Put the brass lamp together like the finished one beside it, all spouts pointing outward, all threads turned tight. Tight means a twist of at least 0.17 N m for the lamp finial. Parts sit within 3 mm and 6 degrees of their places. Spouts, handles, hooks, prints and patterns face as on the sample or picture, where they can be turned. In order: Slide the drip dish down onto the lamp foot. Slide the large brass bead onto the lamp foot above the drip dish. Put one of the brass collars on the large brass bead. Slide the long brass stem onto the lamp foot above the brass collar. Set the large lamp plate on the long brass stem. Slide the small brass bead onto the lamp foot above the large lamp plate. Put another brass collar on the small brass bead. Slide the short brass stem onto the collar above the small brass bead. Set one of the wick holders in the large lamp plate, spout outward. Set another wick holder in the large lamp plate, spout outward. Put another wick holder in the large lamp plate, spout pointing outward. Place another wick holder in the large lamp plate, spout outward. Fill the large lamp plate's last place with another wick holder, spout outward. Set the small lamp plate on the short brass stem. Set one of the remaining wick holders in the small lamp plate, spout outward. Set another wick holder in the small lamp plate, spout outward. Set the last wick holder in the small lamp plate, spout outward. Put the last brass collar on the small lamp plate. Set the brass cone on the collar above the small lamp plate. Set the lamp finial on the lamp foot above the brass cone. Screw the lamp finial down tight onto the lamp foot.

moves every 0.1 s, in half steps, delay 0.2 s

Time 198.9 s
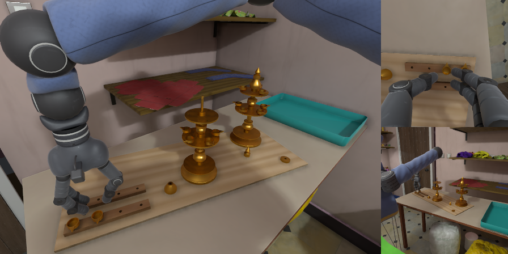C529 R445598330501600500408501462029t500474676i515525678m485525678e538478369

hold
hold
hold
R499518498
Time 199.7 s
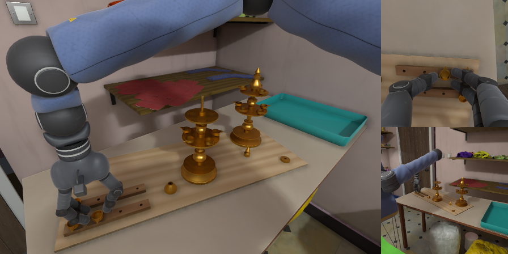C529 R444607329501600500408500461029t500474676i515525678m485525678e537483370

R499502498
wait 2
Rt500503500i500496500m500496500
Rt500504500m500495500
Rt500504500i500496500
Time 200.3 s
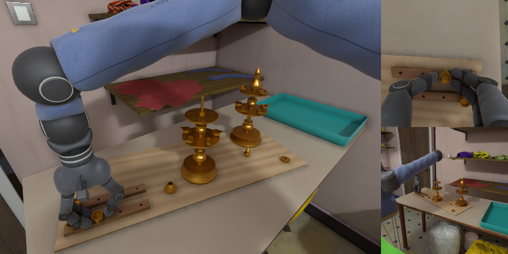C529 R444609329500600500408500461028t500474676i515524678m485524678e536484370

Rt500504500i500495500m500495500
Rt500504500m500495500
Rt500499500i500495500m500500499
Rt500502499i500499499m500498499
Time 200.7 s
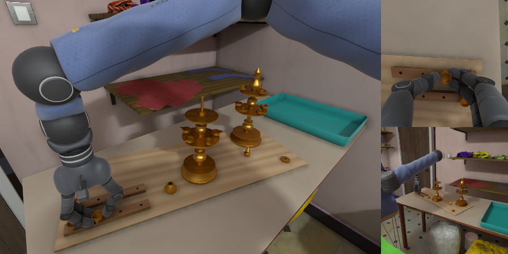C529 R444609329500600500408500461020t500478677i515520678m485520678e536484370

Rt500506498i500497499m500496499
R501498497i500498499m500496499
R501488497i500497499
R499476498m500496499
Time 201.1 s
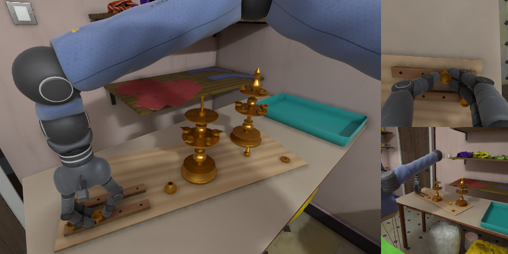C529 R445609329500600500408500461018t500478676i515519678m485519678e536484370

R499470496e505482496
R499470496e505482496
R499480496e501492497
hold
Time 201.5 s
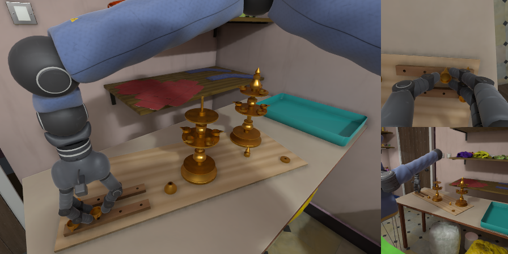C529 R444604329500600500408500461018t500479676i515519678m485520678e538480369

R499498498
hold
R502494499
R509472501
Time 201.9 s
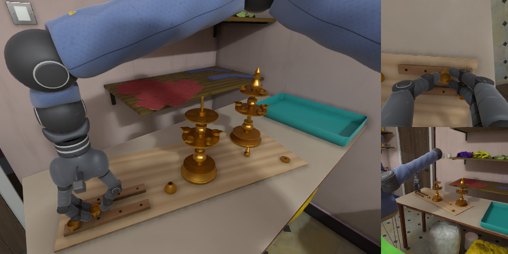C529 R444603329500600500408500461018t500479676i515519678m485520678e538480369

R520450508
R543438521500498500500e552462515
R563436533e574458523
R574434540500498500500e585460525
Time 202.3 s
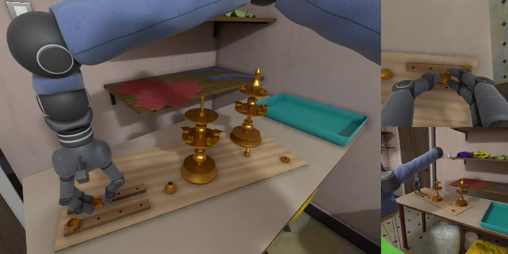C529 R450594332500600500408500460018t500479676i515519678m485520678e545474371

R576436541499496498500e587464524
R572434540499496498500e585462519
R569432539499496498500e583462513
R569430539501496497500e584464510
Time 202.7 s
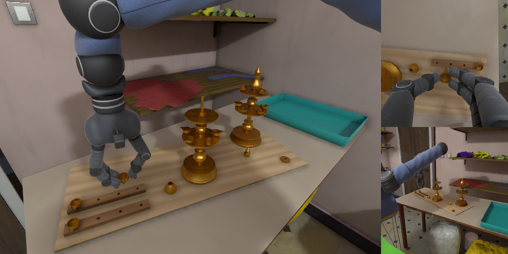C529 R466580341499600500409499458018t500479676i515519678m485520678e565465376

R570428541501496497500e585466506
R570430541499496498500e588468503
R572434540499496498500e590470502
R572434542501496497500e587472499
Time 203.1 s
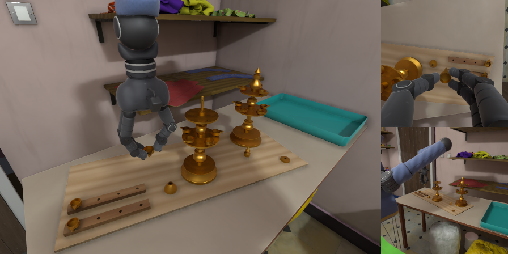C529 R482566350500600500411499455018t500479676i515519678m485520678e585457377

R572434540501496497500e586474497
R569432539499496498500e584476491
R568428537e581476488
R563428535501498497500e571476485
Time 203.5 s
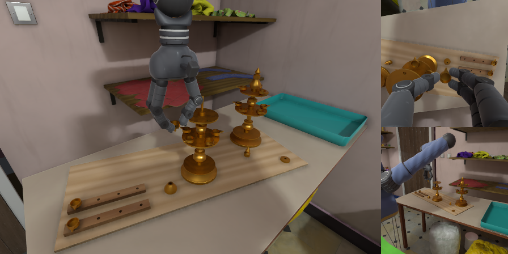C529 R500549360499600499412499452018t500479676i515519678m485520678e605450376

R558434532e562476484
R547464526501498497500e551476482
R535490520e538476480
R518500508e519486487
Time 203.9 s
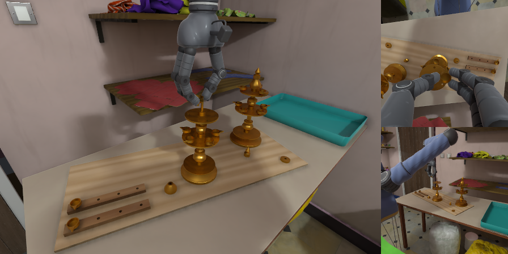C529 R511539366500600500413499451018t500479676i515519678m485520678e619445372

Re507496495
hold
hold
R509518501500510500500e509500501
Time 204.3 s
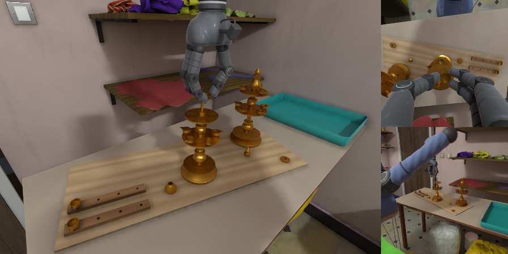C529 R513540368500600500413500451018t500479676i515519678m485520678e622442370

R517540505500518500500e516496497
R514546504500514500500e511494494
R506542500e502494495
R501534497
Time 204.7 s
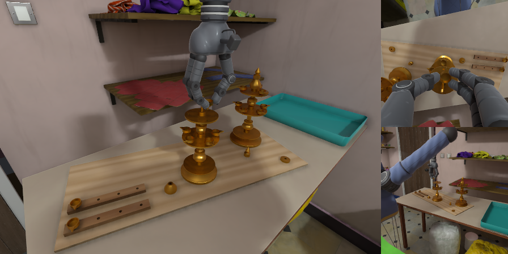C529 R516548369500600499409500459018t500479676i515519678m485520678e623441368

R499524498e500508506
R499514498
R501506496
R501504496
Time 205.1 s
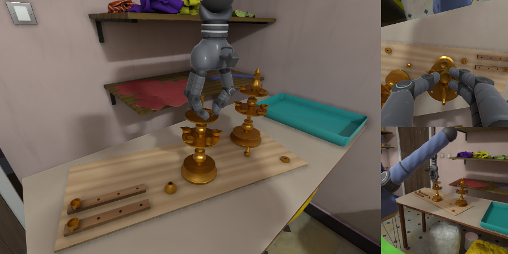C529 R516553369501600499409500459018t500479676i515519678m485520678e622441369

R499504498
hold
R499498496
hold
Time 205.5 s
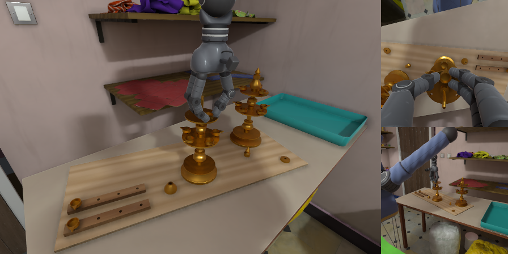C529 R516555369500600499409500459018t500479676i515519678m485520678e622442369

hold
R499502498
R499504498
R499502496
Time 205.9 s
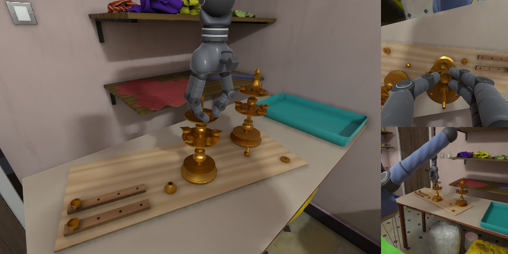C529 R516555369500600499409500459018t500479676i515519678m485520678e622442369

hold
hold
hold
Rt500502499i500498499m500498499
R499498498t500499500i500499500m500499500
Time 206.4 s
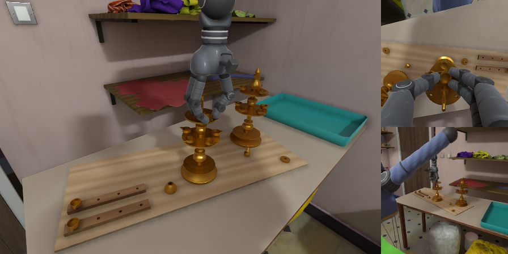C529 R516556369500600499409500459018t500479676i515519678m485520678e622442370

Rt500498500i500502500m500502500
Rt500498500i500503500m500503500
Rt500497500i500505500m500505500
hold
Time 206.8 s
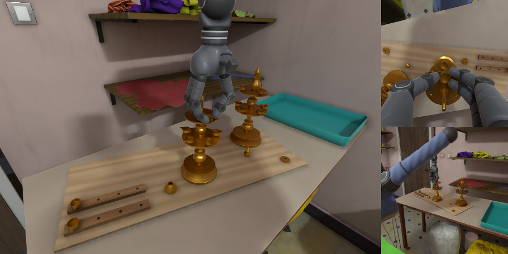C529 R516556369500600499409500459022t500476677i515521678m485521678e622443370

Ri500503500m500503500
hold
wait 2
R499482496
R496468495
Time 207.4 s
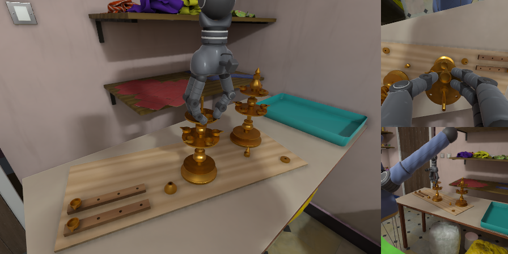C529 R516556369500600499409500459029t500474677i515525678m485525678e622443370

R484462491
R466466487500502500500e471482489
R437488478e439486494
R415512471e414500503
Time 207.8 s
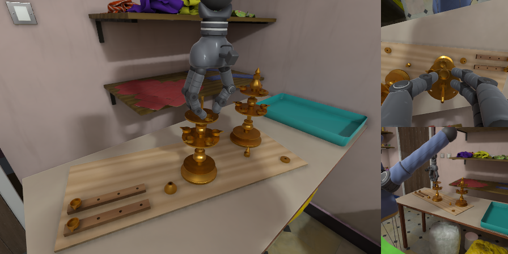C529 R512549368500600499409500460029t500474677i515525678m485525678e619439367

R406530468e403512507
R408538469e405520508
R413544470501498502500e408526509
R413546471e409528507
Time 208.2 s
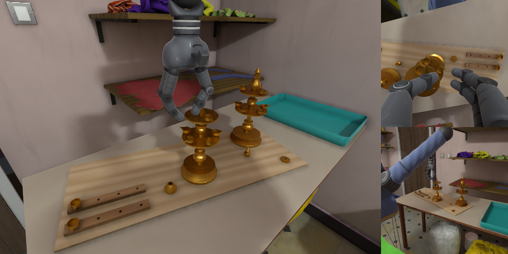C529 R493555362501600499408501460029t500474677i515525678m485525678e598440368

R415548469e408532505
R416552468e410536502
R416552468e411538500
R416552466e411538495
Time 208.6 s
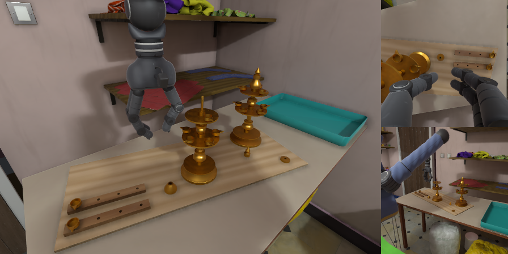C529 R476564357501600499409501459029t500474677i515525678m485525678e577445368

R417550464501498502500e410540492
R417550464e413542488
R417548464e414542484
R415548464e412542480
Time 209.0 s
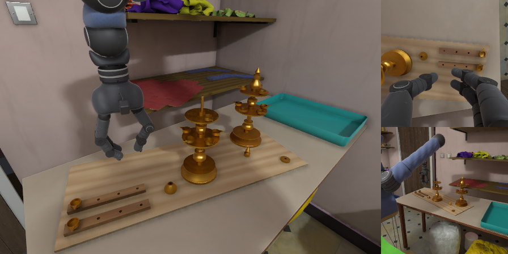C529 R458576351501600499409501458029t500474677i515525678m485525678e557453365

R415548464e414544478
R416548466e416546473
R423550470e422548472
R433550473e432548477
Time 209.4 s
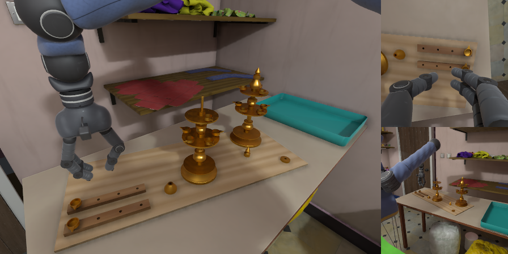C529 R439587343501600499409501458029t500474677i515525678m485525678e537462359

R453550481e448546486
R473546489e466540495
R489526493
hold
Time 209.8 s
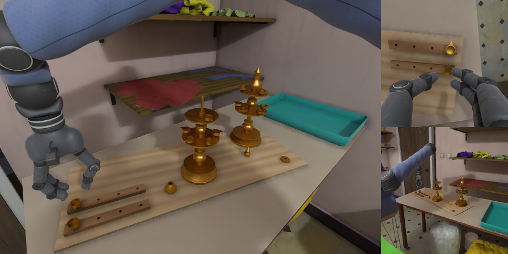C529 R426599339501600499409501458029t500474677i515525678m485525678e525470355

hold
hold
R500518500500502500500
R500538500500504500500
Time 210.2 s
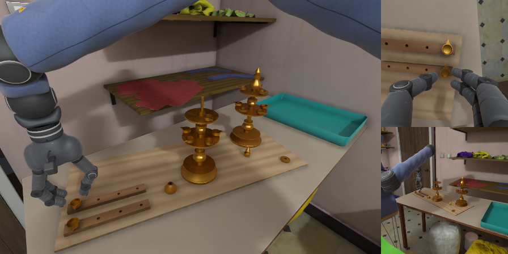C529 R425601338501600500409500458029t500474677i515525678m485525678e525471356

R499538498500504500500
R501526497
R501512497
hold
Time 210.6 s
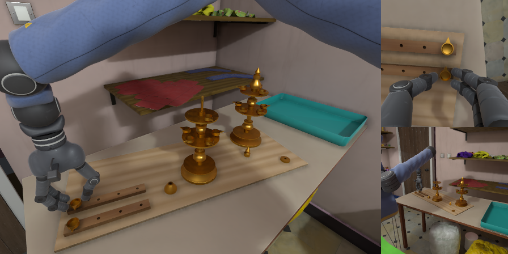C529 R425608339501600499408500460029t500474677i515525678m485525678e523477357

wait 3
R499500498
hold
hold
Rt500505500i500495500m500495500
hold
Rt500505500i500495500m500495500
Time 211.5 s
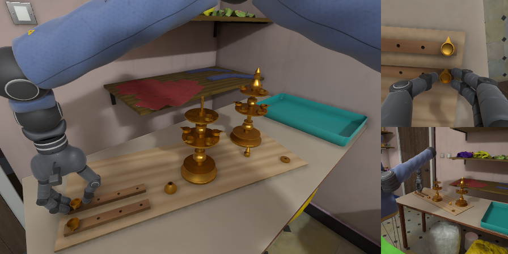C529 R425609339500600499408500460029t500474677i515525678m485525678e523477358

Rt500505500i500495500m500495500
Rt500501500i500499500m500495500
Rt500501499i500499499m500499499
Rt500504498i500497498m500498498
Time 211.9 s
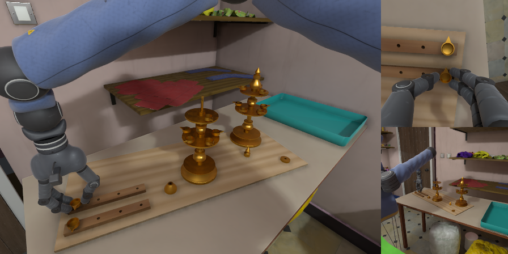C529 R425609339501600500408500460020t500478677i515520679m485520678e523477357

Rt500507497i500495498m500497498
R501494497t500507498i500496499
R499484498
R499472498t500505499i500496499
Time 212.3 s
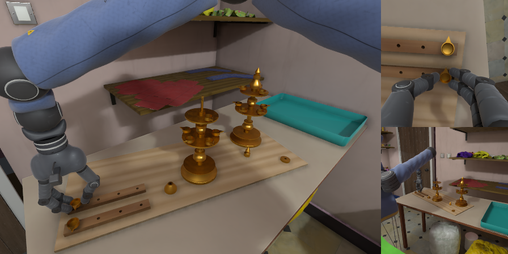C529 R425609339501600500408500460018t500479676i515520678m485520677e523477357

R499468498i500495499m500496499e504482494
R499474498
hold
hold
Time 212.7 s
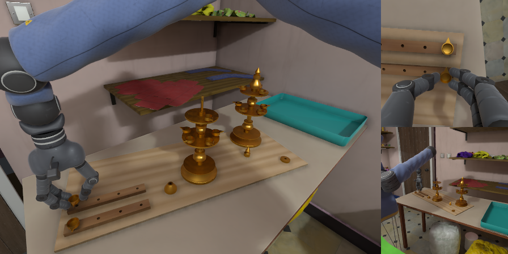C529 R425604339500600500408500460018t500479676i515520678m485520678e525473357

hold
R510472503500498500500
R521448512500492500500
R543434525501478502500
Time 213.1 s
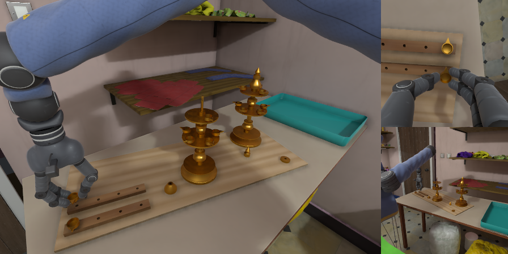C529 R426601339501600499408500460018t500479677i515520678m485520678e526472357

R566436536500464500500e564440513
R577436545500456500500
R579438542499448498500
R579440542501444497500
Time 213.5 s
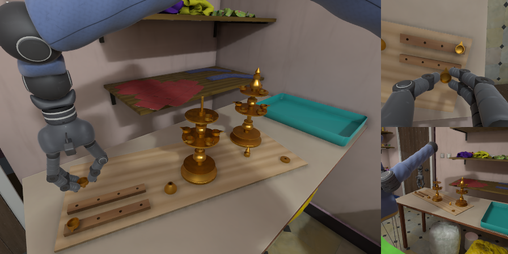C529 R436589346500600500418500443018t500479677i515520678m485520678e541459360

R577438538501440497500e576436498
R577436538499436498500e576434492
R577434536499434498500e576436488
R575432537501434497500e575440484
